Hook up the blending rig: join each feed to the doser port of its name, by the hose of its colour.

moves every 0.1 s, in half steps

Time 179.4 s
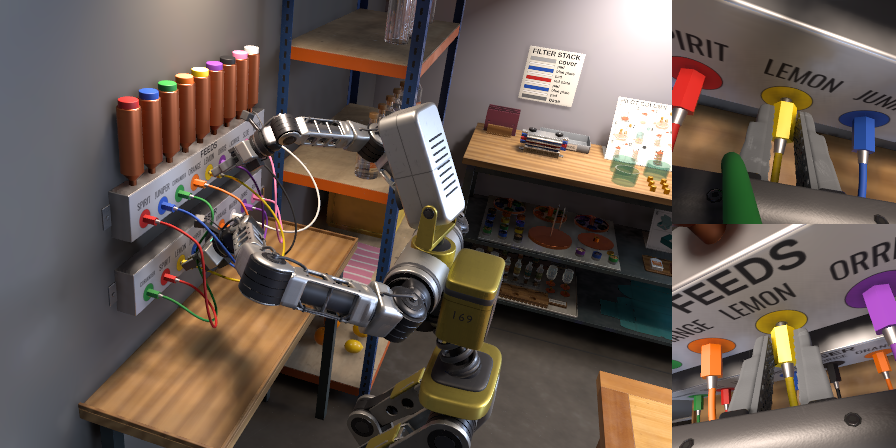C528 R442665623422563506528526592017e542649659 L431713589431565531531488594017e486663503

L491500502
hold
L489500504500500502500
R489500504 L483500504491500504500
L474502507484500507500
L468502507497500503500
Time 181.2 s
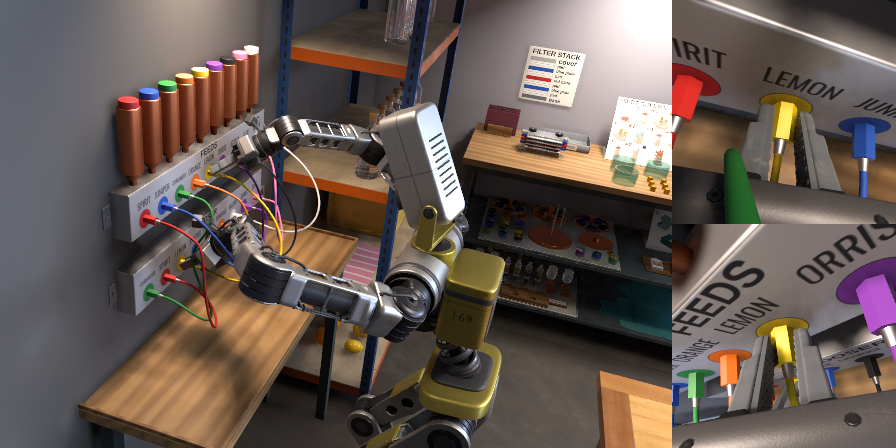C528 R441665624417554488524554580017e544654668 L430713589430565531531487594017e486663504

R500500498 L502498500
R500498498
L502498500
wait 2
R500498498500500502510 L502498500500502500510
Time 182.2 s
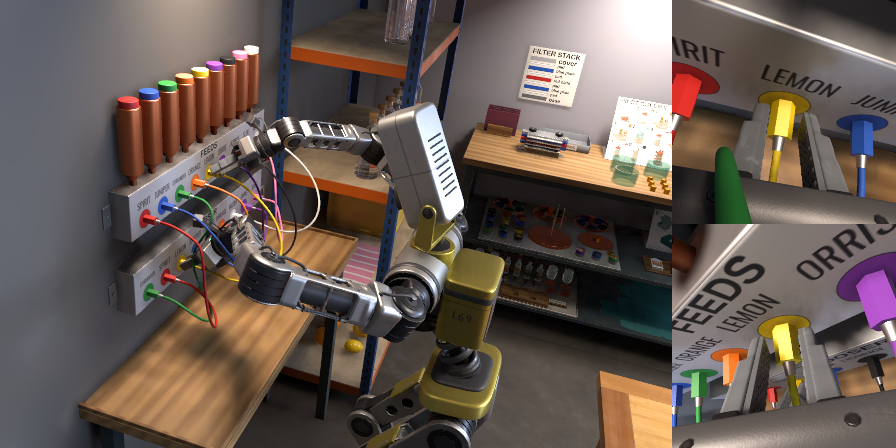C528 R441665623416553489524555580024e545654668 L430713589431565532532487594024e486663503

R512494503 L503490497
R526486502 L511478494
R543478501500502498500 L520466494498498502500
R562476495501506494500 L538460494494494501500
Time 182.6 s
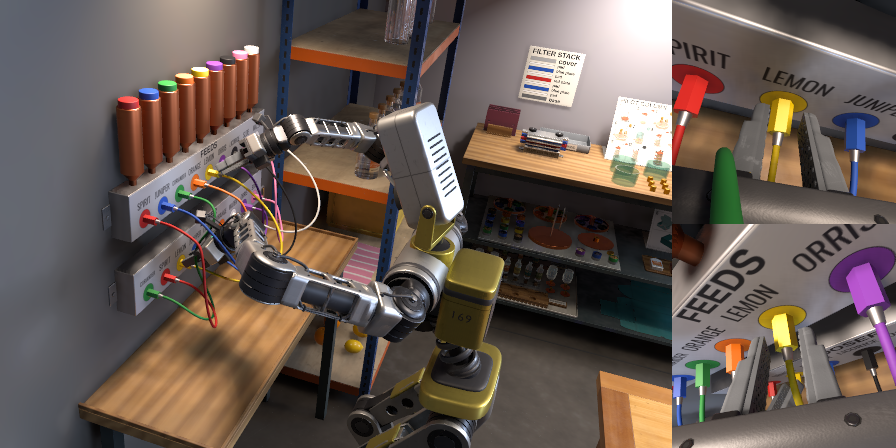C528 R446662624416554489525555580024e548652670 L432708588430564531531488594024e487661502

R580484489502512490500e541464507 L563460493490492500500e519458506
R585492484501516488500e540462503 L580458489490494498500e524454501
R579496487501516486500e531468499 L589454479493494496500
R569502493501516486500e526474495 L588450472495496497500
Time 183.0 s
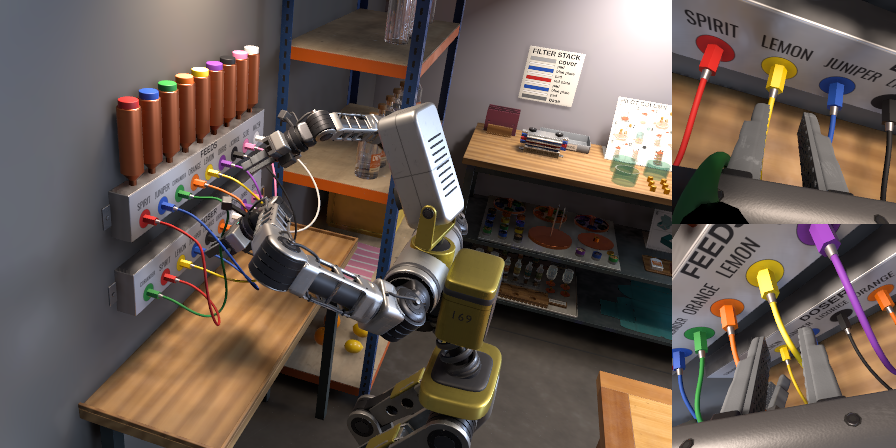C528 R463660621420560498537552577024e556645671 L448699586429567524526494596024e492652501

R564506500501516486500e523478497 L583444469497496495500
R563508504501516486500e523482499 L581438469497494495500
R562510507500516484500e522484501 L579436468497492495500
R568516517500518484500e528488504 L581444469497488493500
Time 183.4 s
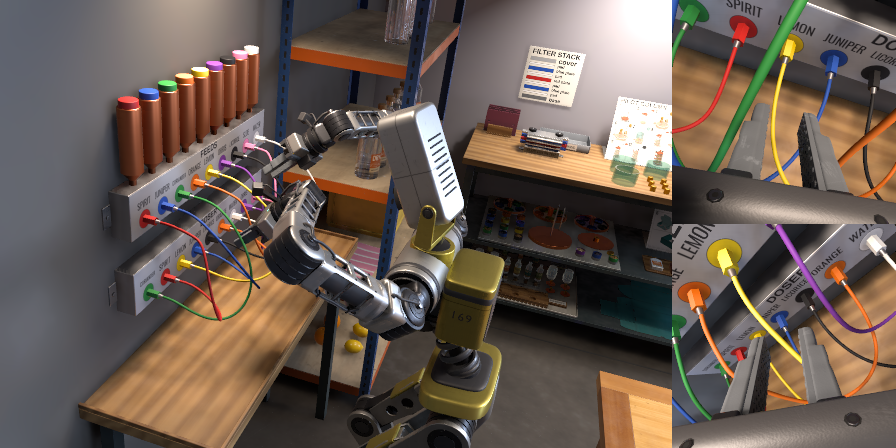C528 R477662622427568508552547572024e562641671 L466686579430569519522495597024e499644496

R578524525498522481500e532490511 L585458467497482493500
R584534535498526479500e535496516 L583478469495478493500
R585540541497526477500e538502521 L572496471495472493500
R584544545495524476500e539510527 L561512473497468493500
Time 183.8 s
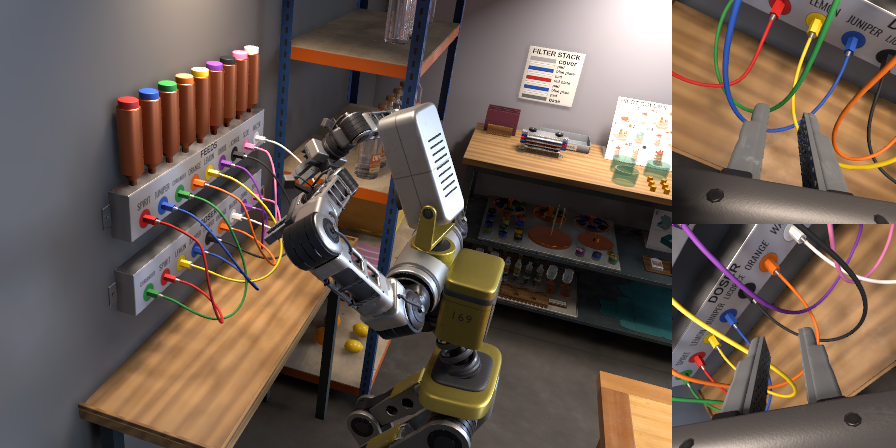C528 R495668628440578518570539560024e570640675 L483681572431572507506497600024e506637497

R581546549495524478500e540514531 L551524474497466493500
R579550552495526478500 L543534473495466495500
R574554553492526480500 L535542471495464497500
R570556554492526480500 L529548472496462499500
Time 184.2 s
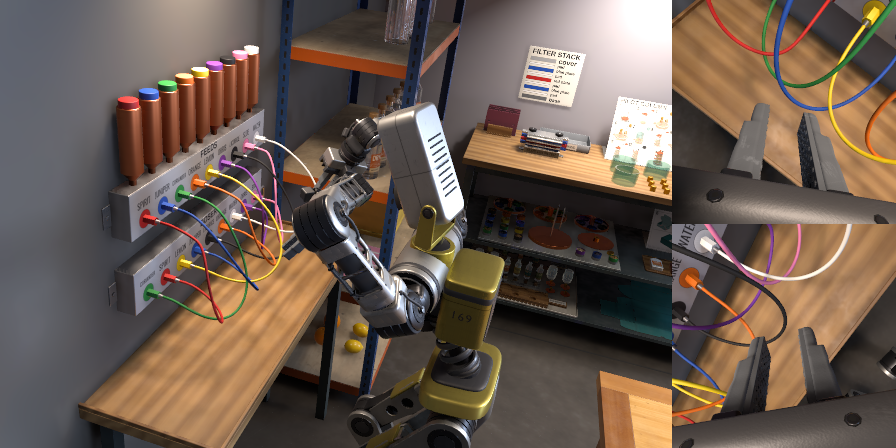C528 R512679639457587524585530544024e579645682 L493687566434574488481499598024e509631505

R565558557492524482500 L524552473496462499500
R559560558489524483500e548544535 L521556472494464501500
R557562560489524483500 L517556471494464501500
R553562559491524486500 L515558470495462503500e497498551
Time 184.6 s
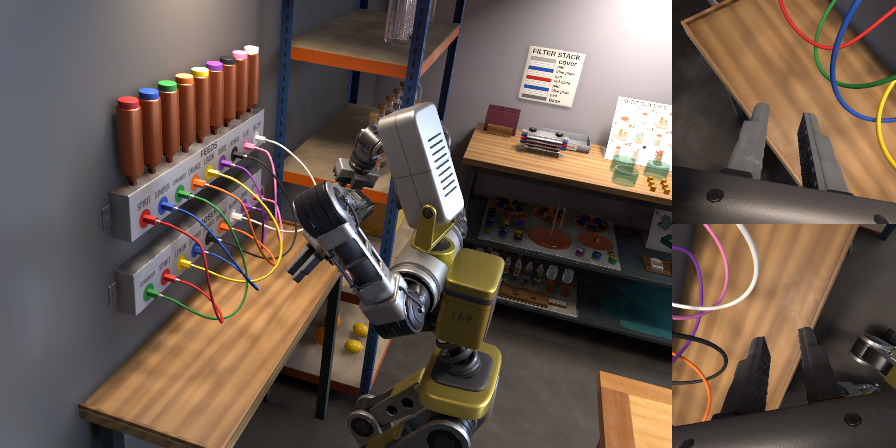C528 R526692652473593523594521526024e589655690 L497699560440573467455503589024e509630515

R546562559490524488500 L511560470495462503500e495502552
R544564561490524488500 L509560469493464503500
R542568562492524488500 L509562467493464503500
R540572562496524491500 L508564465493464503500
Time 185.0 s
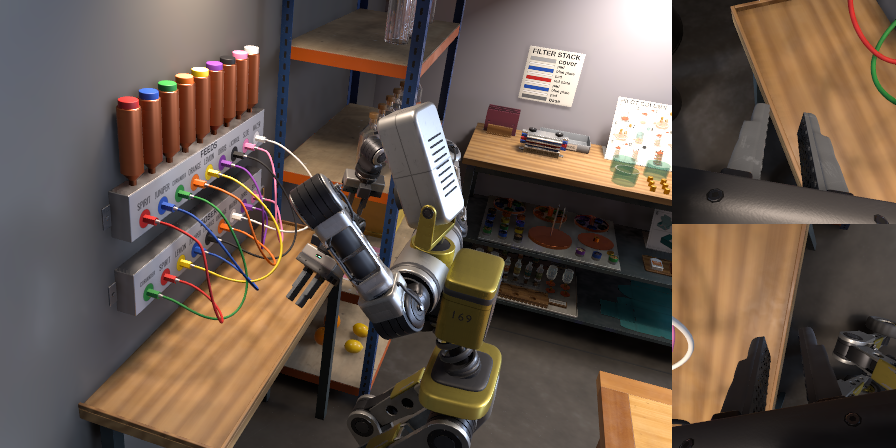C528 R535706665485597520599514507024e600669696 L499712553450569448432505573024e506632526

R537574563498524491500 L506566462495464503500
R535574565500524490500 L505566460497464505500
R533576563504524491500 L502564455497466505500e476530527
R534578561508524490500 L500564453497468505500e474530517
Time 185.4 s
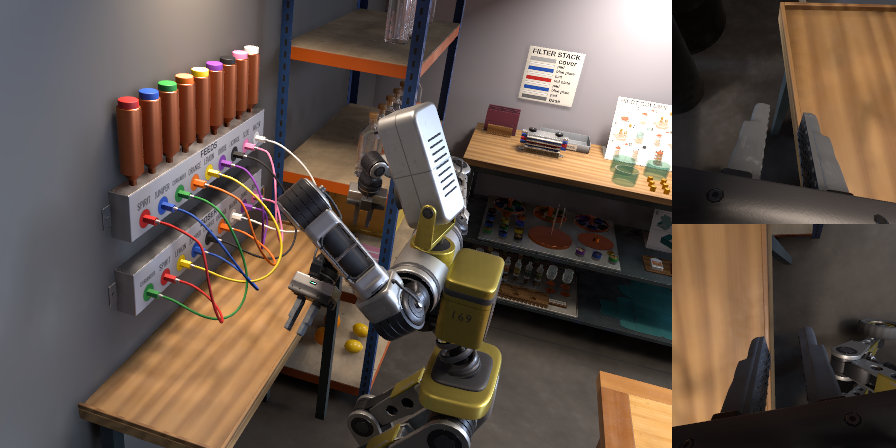C528 R543723679496597522599507489024e610682697 L500726544463566434415504552024e500639534

R534576559513524488500 L500562453499472504500e468540505
R529568554514522491500 L499556457501476504500e458548487
R523556544512518492500 L498546461501480504500e457552474
R517542533510512494500 L501534469501484504500e465546472
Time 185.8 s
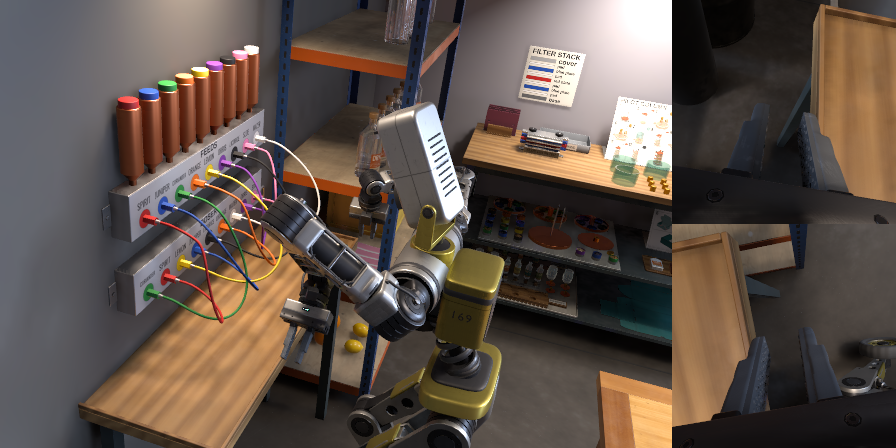C528 R550738690507595530596501473024e615688696 L500739534474564428406501535024e492648532

R512528521507508495500 L500520482502490502500e477532474
R508514510503504497500 L500510490e487518485
hold
R500502502
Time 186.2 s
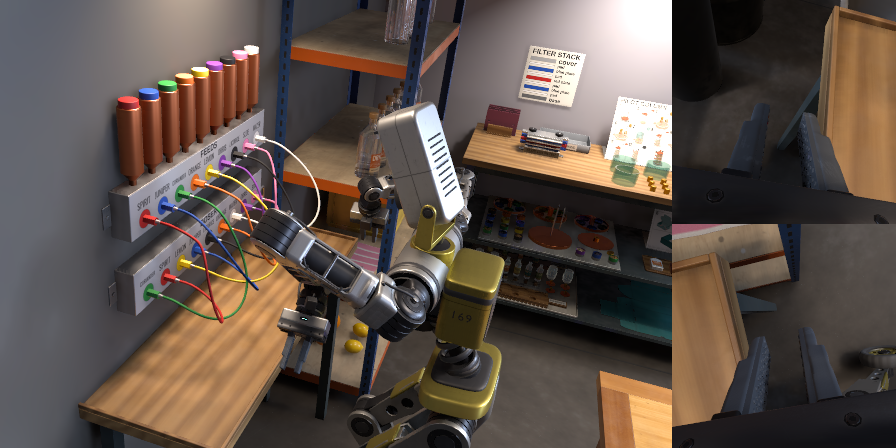C528 R552741693511594532595500470024e615688696 L500742531477565427405500531024e488653529

hold
hold
hold
hold
